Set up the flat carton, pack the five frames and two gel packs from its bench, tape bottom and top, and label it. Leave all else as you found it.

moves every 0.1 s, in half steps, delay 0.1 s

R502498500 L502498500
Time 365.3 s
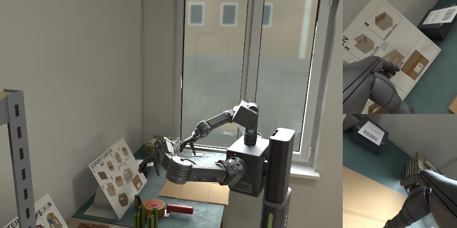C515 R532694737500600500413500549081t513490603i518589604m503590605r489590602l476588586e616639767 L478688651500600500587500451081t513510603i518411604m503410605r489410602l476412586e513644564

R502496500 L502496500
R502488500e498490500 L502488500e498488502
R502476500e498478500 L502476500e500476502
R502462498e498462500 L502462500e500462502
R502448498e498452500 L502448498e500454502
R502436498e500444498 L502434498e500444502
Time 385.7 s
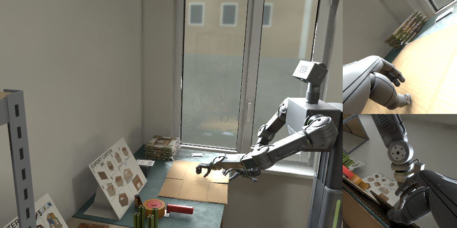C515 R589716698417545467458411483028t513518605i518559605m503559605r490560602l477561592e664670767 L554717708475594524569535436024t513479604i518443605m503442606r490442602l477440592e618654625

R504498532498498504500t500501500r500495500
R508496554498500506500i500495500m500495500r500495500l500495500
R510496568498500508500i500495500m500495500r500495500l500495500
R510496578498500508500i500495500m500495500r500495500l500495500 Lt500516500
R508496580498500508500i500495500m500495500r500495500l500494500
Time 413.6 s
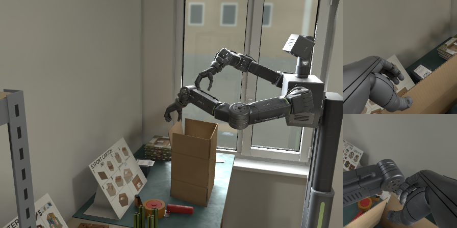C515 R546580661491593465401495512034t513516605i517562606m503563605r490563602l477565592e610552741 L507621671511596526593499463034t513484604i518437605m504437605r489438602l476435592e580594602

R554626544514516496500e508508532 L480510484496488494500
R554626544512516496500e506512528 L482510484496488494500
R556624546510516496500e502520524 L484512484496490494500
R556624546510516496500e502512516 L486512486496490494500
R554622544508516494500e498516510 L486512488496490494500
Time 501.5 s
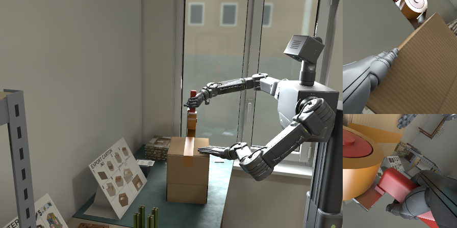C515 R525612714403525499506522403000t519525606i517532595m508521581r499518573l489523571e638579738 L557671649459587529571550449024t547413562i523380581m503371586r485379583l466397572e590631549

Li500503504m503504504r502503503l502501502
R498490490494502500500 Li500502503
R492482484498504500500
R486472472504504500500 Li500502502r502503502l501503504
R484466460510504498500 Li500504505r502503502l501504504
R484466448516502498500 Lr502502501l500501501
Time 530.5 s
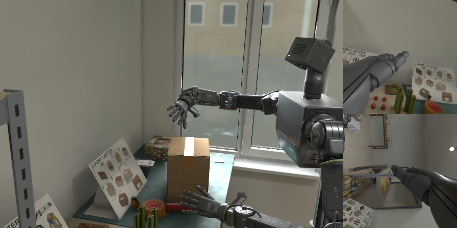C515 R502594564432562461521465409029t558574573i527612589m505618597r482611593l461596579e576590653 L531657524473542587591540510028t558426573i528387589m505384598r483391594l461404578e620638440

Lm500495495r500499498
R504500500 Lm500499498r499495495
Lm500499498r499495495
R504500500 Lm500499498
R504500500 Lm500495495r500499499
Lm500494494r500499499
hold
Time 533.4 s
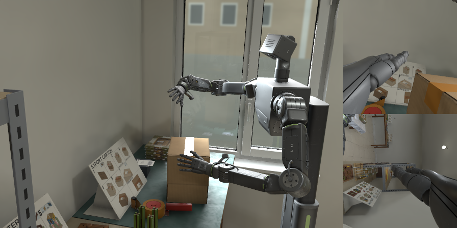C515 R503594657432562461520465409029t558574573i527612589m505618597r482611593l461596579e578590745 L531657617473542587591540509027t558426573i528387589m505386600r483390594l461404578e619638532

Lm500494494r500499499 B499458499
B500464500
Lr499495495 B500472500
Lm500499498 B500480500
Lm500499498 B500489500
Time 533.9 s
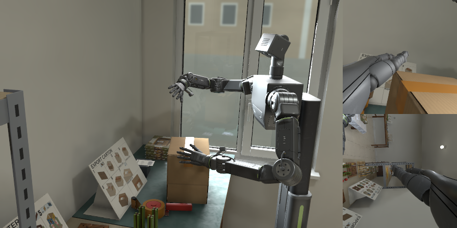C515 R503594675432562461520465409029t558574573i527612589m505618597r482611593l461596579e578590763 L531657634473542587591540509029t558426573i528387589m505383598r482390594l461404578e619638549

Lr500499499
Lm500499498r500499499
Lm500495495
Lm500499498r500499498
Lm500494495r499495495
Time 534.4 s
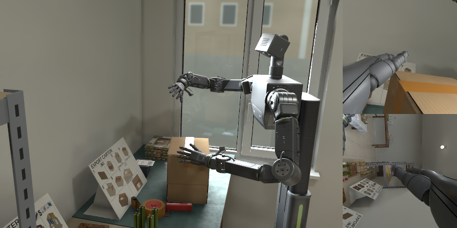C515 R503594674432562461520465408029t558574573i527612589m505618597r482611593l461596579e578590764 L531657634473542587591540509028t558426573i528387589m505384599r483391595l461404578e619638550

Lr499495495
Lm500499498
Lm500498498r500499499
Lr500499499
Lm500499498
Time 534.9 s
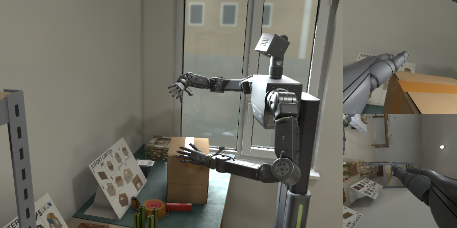C515 R503594675432562461520465408029t558574573i527612589m505618597r482611593l461596579e578590764 L531657635473542587591540509028t558426573i528387589m505384598r482391594l461404578e619638550

Lm500499498r500499498
Lr500496496
Lm500494495
hold
Lm500495495
R506500500496502496500 L504500498502500500500m500498498r500499499
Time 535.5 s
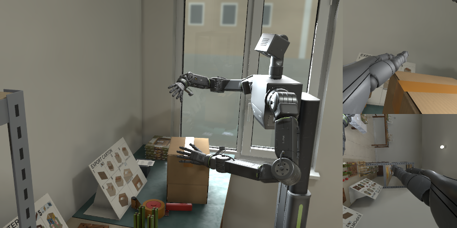C515 R503594675432562461520465409029t558574573i527612589m505618597r482611593l461596579e578590764 L531657635473542587591540509030t558426573i528387589m505381596r483390593l461404578e619638550

R510502502484508486500 L508502498506500498500m500498498
R516508506470514474500 L512504496510500498500m500499498
R522512512456520462500 L518508494514498496500m500499498r500499498
R528520516448524454500 L522512492518498496500r499495495
R532532520442526448500 L522516490520498496500m500499498r499495495
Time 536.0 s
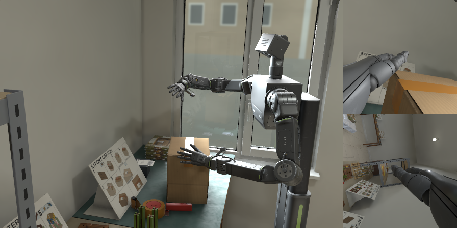C515 R505596676438565456507449414029t558574573i527612589m505618597r482611593l461596579e582592767 L533658634474537589592538511029t558426573i528387589m505383598r483392595l461404578e626642556

R536546524440526446500 L522516490520498496500m500499498
R538558526438526444500 L522518490520496496500m500495495
R540570530438524444500 L522518492520496496500m500499498r500499499e552528568
R544580534438524444500 L522520494520496496500
R550592536438522446500 L522522496520498496500m500499498
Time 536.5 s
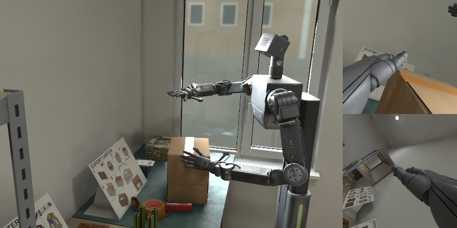C515 R512606680453564439470423443029t558574573i527612589m505618597r482611593l461596579e594601771 L536661633473526593593533517028t558426573i528387589m505384599r482390594l461404578e638649569

R552600540438522446500 L522522498520498496500m500494494r500499498
R556608542438520448500 L520522498520498496500r499496496
R560616546438520448500 L520520498520498496500r499495495
R564622550436518450500 L518522498518498496500m500499498
R568626554436518452500 L520522500518498496500m500499498r500496496
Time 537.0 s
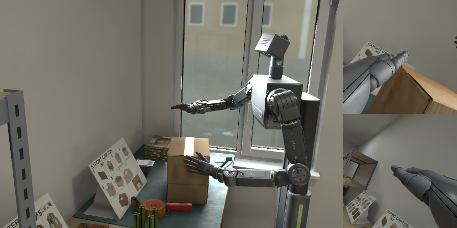C515 R523625687464549420436425483029t558574573i527612589m505618597r482611593l461596579e616625766 L540665632473514595593528523029t558426573i528387589m505382597r482390593l461404578e644651579

R570628554436518456500e642596411 L518522500518498498500r500499499
R574628552438518458500e632578407 L518522502518498498500m500499498r500499499
R576628550440516462500 L518522502516500498500m500495495
R578628550440514466500 L516522502516500498500m500499498r500499499e506504518
R578626548440512468500 L516522504516500498500m500495495e502502512
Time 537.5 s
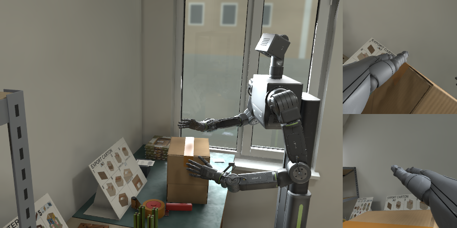C515 R536648698465522409417448519029t558574573i527612589m505618597r482611593l461596579e641640750 L543669633472503596594524527028t558426573i528387589m505384599r482391594l461404578e646652585

R578626548440512470500 L514522504516500498500m500499498r500496496e500502510
R574616544444512474500 L512520504514498498500m500495495e500502510
R564598536454510478500 L510516504512500498500m500499498r499495495e500502506
R548572524466506484500 L508512502508500498500m500495495e500500502
R528542512 Lm500499498r500499499e498500500
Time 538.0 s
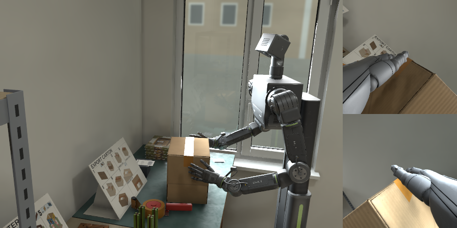C515 R549670707459496409412475541029t558574573i527612589m505618597r482611593l461596579e651644739 L546672634472494596594520529028t558426573i528387589m505384599r482390593l461404578e646653587

R514520504 Lm500495495r500499499
Lm500499498
Lm500499498r499496496
Lm500499498
R500500498500500500500 L502500500m500499498
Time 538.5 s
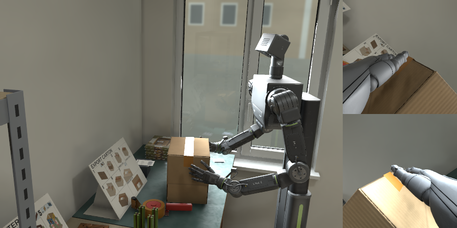C515 R552674708458491409412480542029t558574573i527612589m505618597r482611593l461596579e651644738 L546673634472493596594519529028t558426573i528387589m505385600r482390594l461404578e646653587

Lm500494494r500499499
Lr500499499
L500502500
Lm500499498r500495496
Lm500499498
hold
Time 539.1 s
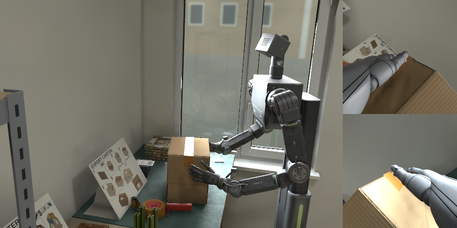C515 R552674708458491409412480542029t558574573i527612589m505618597r482611593l461596579e651644738 L546673634472493596594519529028t558426573i528387589m505384598r482389593l461404578e646653587

Lm500499498r500498498
Lm500495495
Lm500499498
Lm500494495
Lr500499498
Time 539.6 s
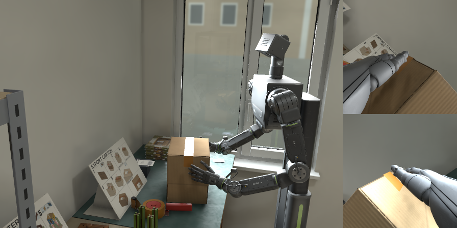C515 R552674708458491409412480542029t558574573i527612589m505618597r482611593l461596579e651644738 L546673634472493596594519529028t558426573i528387589m505385599r482388592l461404578e646653587

Lm500499498
Lm500498498r500499498
R498502494 L496502502r500499499
R488508486 L486508510m500499498e480504496
R476514476500502498500 L476514518m500499498r500499499e466508498
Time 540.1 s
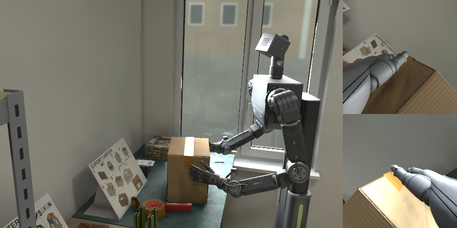C515 R552674708458491409412480542029t558574573i527612589m505618597r482611593l461596579e651644738 L546673634472493596594519529028t558426573i528387589m505384598r483390594l461404578e645653587

R464518466 L466522528500502500500
R460520460502502496500 L464524532m500494495
R466516460502502498500 L470520534500502500500r499495495
R476512464502502498500 L480514530r499495495
R488506468 L492506528m500498498
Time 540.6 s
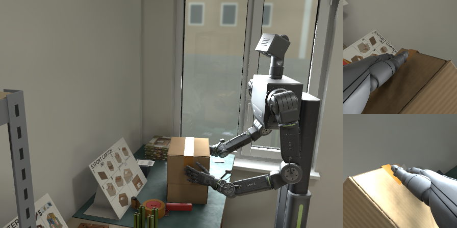C515 R545677702457492410412481543029t558574573i527612589m505618597r482611593l461596579e645648733 L540678640473493596594519528030t558426573i528387589m505381596r483390594l461404578e637655590

R496502474 L498500524m500499498r500499499
R498500478m500502498 L502500520m500502501r500498498
R500498482m500501498r500501499 L504500516m500499498r499497497
Rm500501498r500501498 L504500514m500503501r499497497
Rm500501498r500501498 Lm499500498r499498497
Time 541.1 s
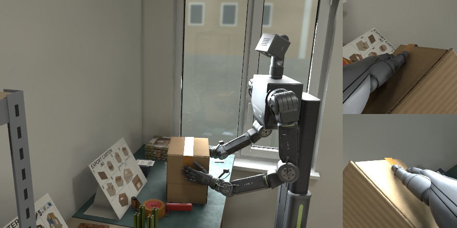C515 R544678698455492411413481545030t558575571i527613589m505622594r482614590l461596579e645649731 L539678643471493596594519530030t558425572i528387589m505378594r482386591l461404578e637655592

Rt500498502m500500498r500501497 Lm499503500r499498497
Rm500500498r500501497 Lt500502503i500501501m499501499r499499497
Rt501497503m500499498r500500497 Lm499502500r499499497
R500500492t501496504m500498499r500499499 Li500502502r499499496
R500494492502496498500i501498502m500498501r500499501 L502494506t501504504r499499496
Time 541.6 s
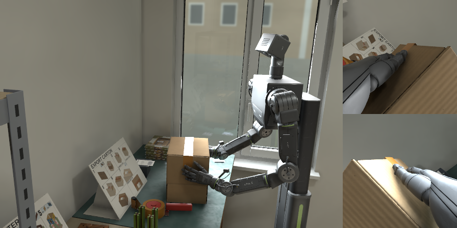C515 R544678698456492411413482545030t557576570i527614588m505623590r482615587l461596579e645649731 L539678643471492595594519530030t557424570i528386588m504377591r482385589l461404578e637655593

R498484492502496496500t501495505i501497503m500498502r500498503 L500484506498504496500i499503502m500501501r499497494
R496468492502498486500 L496468506498504486500t501505505i499503503r500500499
R490448494500498472500t502494506i500496503m500497503r500497504 L492448506496504472500i500504503m501501502r500502503
R486432494498498456500t502494506m501496504 L486432508494504458500t501506506m501502503r500502504
R480422492496496444500t502493506i501496503m501496505r501498503 L480420508494504444500m501503504r501504505
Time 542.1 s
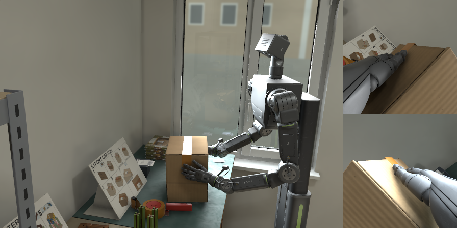C515 R542673698455495411411490545029t557576571i527613589m504622591r482615589l461596579e648646737 L537673643472495596595510529030t557424571i527386588m504377590r481384586l461404578e637654584

R476426490494496434500t501494506 L476422510494502434500t502507506i500505504m501506506r501502503
R470436488494496428500m500496505r501498502 L474436508492502428500t502507506r501503503
R468452486494496426500t502493506m500495505 L474456508490504424500t502508506m501507507e325396355
R466466486494494424500t502493506r500497503 L472474506490506422500t503508506i500505504m500508507r500504504e326390395
R464482488494494424500t504492506m500494505r500496503 L470490506490506422500t503508506m500509507r500505504e336392433
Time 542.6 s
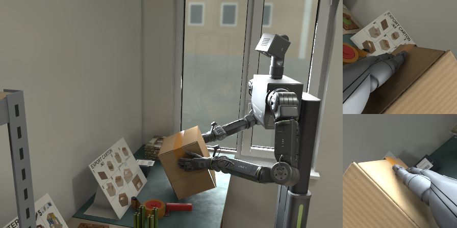C515 R536662698456510411417532545030t557576571i528613588m505623592r482615589l461596579e637631761 L531661644472510595590468530031t556425572i527387588m505376592r482384587l461404578e613640554

R464494492496494422500t503492506i500496504m500493506 L468500510490508422500t502507506i500505504m500509507r500505505e348398461
R462508496496494422500t503491506i500495504m500492506r500495504 L466512512490508422500t503508507m500509507r500506505e360406487
R462522498494494422500r500494504 L464522512492510422500i500505504m500509507
R460536498494494424500t503491507m500491506 L462534514494510424500i500505504m500509507
R458550496492494424500i500496503m500492506 L460548514494508424500m500509507r500505503
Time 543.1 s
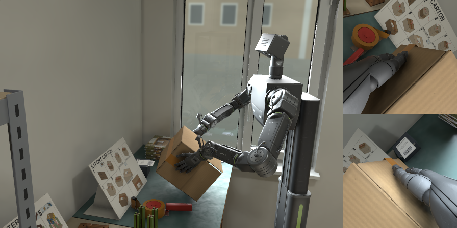C515 R528664699466527410444571543031t557574572i528612590m505621593r482614590l461596578e611614772 L523664643482528594563429533030t557427573i528388590m505379594r482386590l461404578e588623550

R460558492490494430500t503492506r500496503 L460558514496508428500
R464560488490494436500 L464560514496506436500i500502502
R472556486490494450500t503493505i500499501m499495504 L472556514498506448500r500502502
R482550484492494466500t504493505r500498502 L484548514500504464500t502505504i499501501m499506504
R492544484494494480500i499500500 L494542514i499501500r500501501
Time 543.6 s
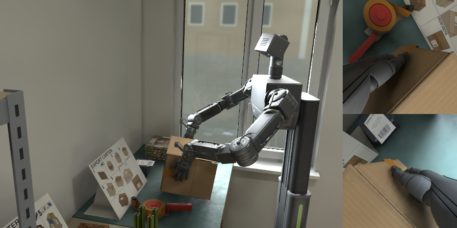C515 R521676700480536409480590540031t558572573i528611591m505619595r482612591l461596578e598617765 L516676644497536593527411536030t557427574i528389591m505380595r482388591l461404578e575620560

R498538484t504493505m499496504r500499501 L502538514504504490500t503505503
R502534486t503494505 L506534510i499501500
R502530492 L506530506i500500501m499506505
R504524500i499500500 L504522498i500500501
R504514512t503493505m499495503r500499501 L504514486r500501501
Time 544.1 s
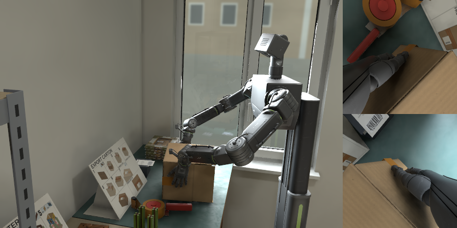C515 R520683700483536408485591539030t557574573i527611590m505620595r482612591l461596578e596621762 L515683643500536593522409535030t557427573i527388590m505380594r482387590l461404578e575622564

R510506522498498508500t504493504i500501499 L506506478504502506500t503505503i499500500e508498484
R518502524500498520500t504494503i501501499m499497501r500502499 L514502472504502520500i500499499r500499500
R530500522504500538500t501498501m499500500 L524500472504502536500t500499499m500502501r500499499
R540500516506500556500t498505496m500504497 L538500476506500556500t498496497m500496497r500499499
R548500508508500570500t497506495m501505497r500500499 L546500482508500570500t498495497m501494495
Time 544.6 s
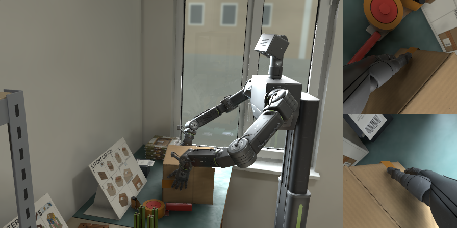C515 R523685704480534408474588539035t561567578i527612589m504616597r482614590l461596578e602620766 L516685639497535594533412534032t560431576i527388590m504385599r482387591l461404578e580623557

R550500500506500580500t497506496 L552500488510500580500
R550502494506498584500 L552502494512502584500
R548504490504498586500 L550504498512502586500t499499499
R546510492506498586500 L544510496510500586500
R544516498508500586500 L540514492508498586500
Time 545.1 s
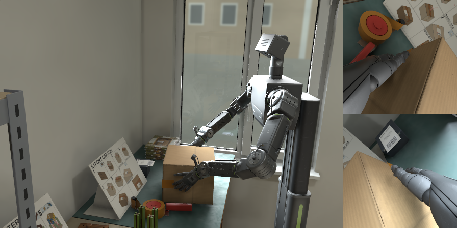C515 R530685703465523409432561542030t557574573i528612589m505621594r482613590l461596578e622628764 L524685638482523596574439528030t558426573i527388590m505380594r482387590l461404578e603637555

R538520502508502584500 L536520490508498586500
R534522502508504584500 L532526490508498584500
R528522500508504580500 L528528492508496578500
R522520498506504568500 L524524494506496566500
R516514498504502550500 L518518496506496550500
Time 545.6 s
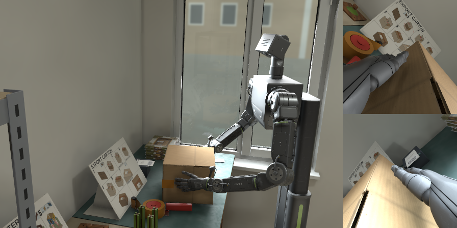C515 R536688704456505410411513544030t557574573i528612589m505621594r482613590l461596578e632642750 L530688637474505597596487526030t557426573i527388590m505380594r482387590l461404578e622651572

R510508496502500530500 L512510498
hold
hold
L504500498500500502500
hold
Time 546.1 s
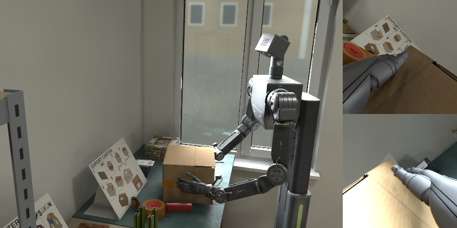C515 R538690703456499410410497544030t557574573i528612589m505621594r482613590l461596578e631644746 L531689637473499596596503527030t557426573i527388590m505380594r482387590l461404578e623653577

hold
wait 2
R502500494502500508500 L502500506502500510500
R502502488502500518500 L504502510502500518500
R502504482502500524500 L506504518502500524500
R502506476502500526500 L506506522502500524500
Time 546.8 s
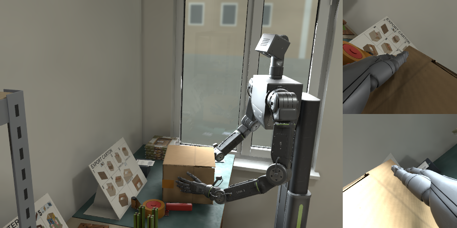C515 R538690702456497410411492544030t557574573i528612589m505621594r482613590l461596578e630646743 L532690638473497596596508527030t557426573i527388590m505380594r482387590l461404578e621654580

R500504472502500520500 L506504528502500518500
R500502470 L504502528
R500500472 L506500524
R502498478 L504498520500500502500
R502498484
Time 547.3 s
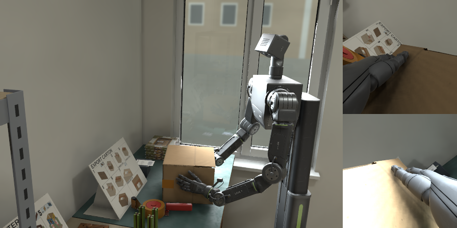C515 R537690698456493410412483544030t557575572i528613589m505622593r482614589l461596578e628649738 L532690642473493596595517528030t557426572i527387589m505378593r482386589l461404578e620655586

Li500501500m500502502
Rm500497502r500499502 Lt501502502
R500498490t501497503m500496503r500498502 Lt501503503i500502501m500504503r500502502
Ri500498502m500495503r500498503 Lm500504504
Rm500495504r500497503 Lt502504504i500503502m500505504r500503503
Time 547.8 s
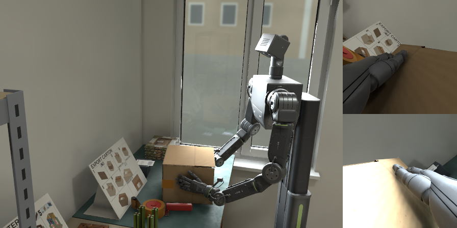C515 R537690697455493411413483545030t557576571i527614588m505623592r482615589l461596578e628649738 L532690643472493596594517529030t557424570i527386588m505377592r482385588l461404578e620655586

R500496492t500496504m500494504 Lt502505504i501503503m500505505
R500486492502498496500i500497503m500494505r500496503 L502488508498504498500t502505505
R498474492500498492500 L500474510498504492500t501505504m500505505r501504503
R492454492498496478500t501495504m500494505r500497502 L492454510496504478500t502506505m500506505
R484436492498496464500t502494505i500497502m500494505r501497502 L486436510496504464500i500503502
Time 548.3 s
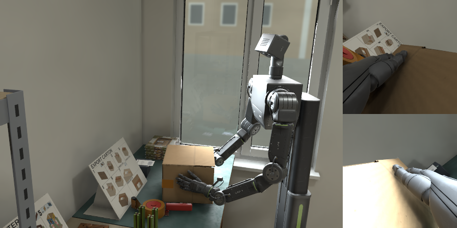C515 R537689698454493411413485546030t557575571i527613589m504622592r482614589l461596578e630648740 L532689643472494596595514529030t557424571i527387589m504378593r482386590l461404578e622655584

R476424490496496446500m500494505 L476422510494504448500t502506505m501505504
R468420490494496436500t500496504m501494506r501497502 L472420510494504436500t502506505m501506504
R464428490494494428500t500496504r501497502 L466426512492504430500
R462440488494494424500 L464440512492506426500
R460456490494494424500t501495505 L462456512492506424500t502506504
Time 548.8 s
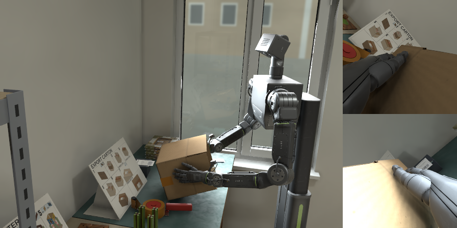C515 R531676698454507411414521546030t556574572i527612589m504622594r482613590l461596578e634640752 L525676643472507596593480529030t557426573i527388589m505379593r482386590l461404578e617648567

R458468488492494424500t502495505m501493505e418450558 L462470512492506424500i500501501
R456480490492494424500 L460484512492506424500
R454490490492494422500 L458492512492506422500t502505504m500507505
R454500492492494422500t501495505m500492506r500497503 L456504512492506422500m500507506
R454510492492494422500t501494505i500498502 L456512512492506422500t503505505i500502502r500504503e370420517
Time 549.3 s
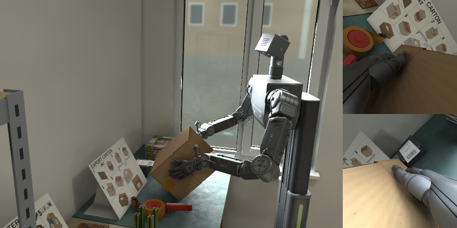C515 R522672698462524410436563544030t557574572i527612589m505622593r483614589l461596578e617631761 L516672643479523595571437531031t557427572i527387589m505378593r482386589l461404578e593634557

R454522494492494424500t502494505 L456524512492508424500m500507506
R454532492490494426500t502495505 L456532512494508426500r500504503
R460540490490494434500t501496505 L460538512496506434500t503506505m500507506r500504503
R466542488492494444500t502495504m500493505 L468540514498506442500i500501501
R478540486494496460500t502494505i500499500 L480538514498506460500t503507505
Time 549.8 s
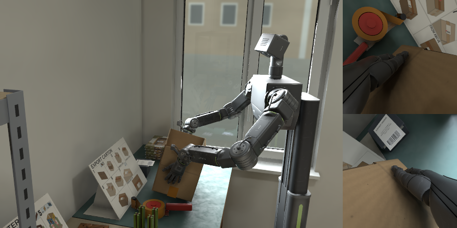C515 R513679699477534409473588540029t557574573i527612590m505620594r482613590l461596578e598630756 L507679643495535594534412534030t557426573i528388590m505379594r482387590l461404578e575625566

R488536486494496474500t502495504 L492536514500504474500
R498534488t502494505 L500532510t503507504m499507505
R502528494 L504526506t503507505i499500500
R506520504m499493505r499498501 L504518494r500502502
R506510516i500501500r499499501 L504510484504504498500t503506504
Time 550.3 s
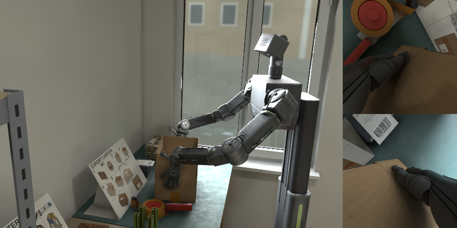C515 R510686700483536408486591538029t557574573i528611590m505620594r483613591l461596578e593631751 L505686643501537593521409536030t558427574i527388590m505380595r482388591l461404578e572626573

R506504520t502494504 L502504478i500499499
R506500522m499497503r500502499 L502500476t504505501m499504502r499499499
Rt501502498m500500501 Lt500498498m499501500r500498498
R504498510t499505496m500505497 Lt498495496m500495497
Rt499505496m500505496 Lt497494496m501494496r500498499
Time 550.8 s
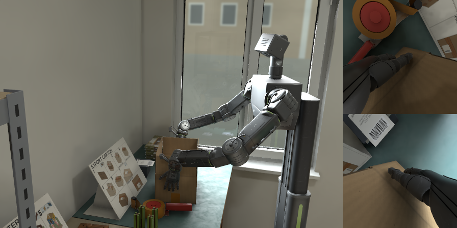C515 R511687703484535408486592537032t559569577i528612590m504616598r482613591l461596578e594631752 L505687640502535594521408534033t561431576i527387589m504385598r482388591l461404578e572626572

Rt499503497r500500499
hold
L502498498m500499499
Rm500501499
hold
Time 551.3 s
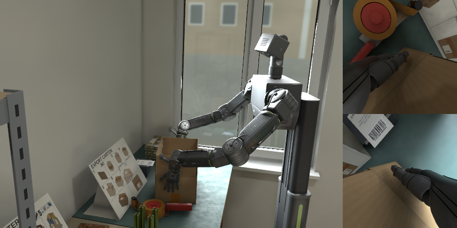C515 R511687703484535408486592537031t558573573i528612590m504621594r482613590l461596578e594631752 L505687640503535594521408534031t558427573i527387589m505380594r482386590l461404578e572626572

hold
L504496498
hold
hold
L502498498
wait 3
R502476502i500503497m500503497r500503498l499502497 L502476496i501497497m500497497r500497497l499498498
R504452504 L502452492
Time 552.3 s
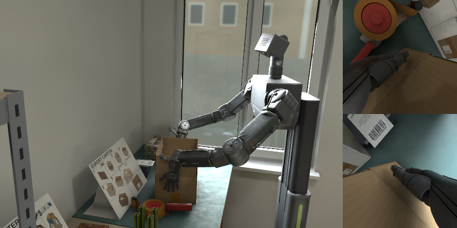C515 R511687703484535408486592537031t558573573i528612590m504621594r482613589l461596578e594631752 L505687639503535594521408534031t558427573i527387589m505380594r482386590l461404578e573626571

R504420510 L502420486
R504400514r500501499 L502398484e494458454
R502386514502498502500 L502388482500500502500e492454454
R496386514504498506500 L502390484500502504500e492452458
R484396514508494514500 L502404484498504508500
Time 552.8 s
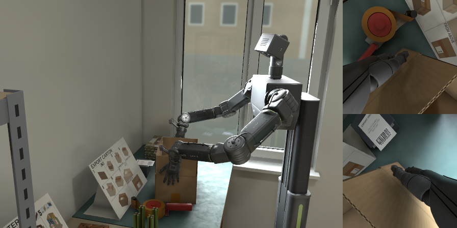C515 R511671706484535408486591538034t558573573i528615587m504624591r482617587l460598576e595624759 L504671637502535593521408534033t558427573i528385586m505377591r482383587l460402576e572618563

R470412512514492526500 L502420486496506514500
R452430510520488540500 L504446488494508522500
R436448506528484552500 L502466490494512528500
R426458502536480562500 L504486492492514534500
R422466498540478566500 L504496492490516536500
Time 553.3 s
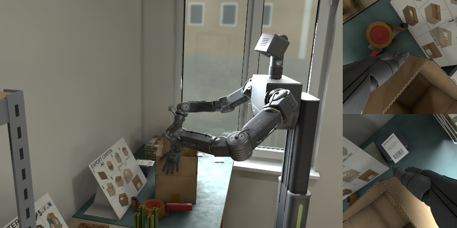C515 R503656708482543411463581546034t558573573i528615587m504624591r482617587l460598575e592620760 L504658635502539592534413536034t558427573i528385586m505377591r482383587l460402576e573614557

R422466494546474568500 L504500494488518540500
R428464488548472566500 L502500492488518542500
R434460484552472564500 L502500494486520544500
R442456478554470560500 L502498494486522544500
R448454470558468558500e466492480 L502498496484524544500
